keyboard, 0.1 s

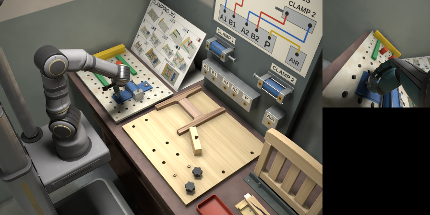R -205 1004 1083, 0 100 0, -34 0 94, 19, tips 13 23 104, 17 55 105, 3 53 105. Base. Camera 1078, 0 71 70, 100 0 0

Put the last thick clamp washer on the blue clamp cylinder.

> f1 x15 thumb 0 -2 0 index 0 1 0
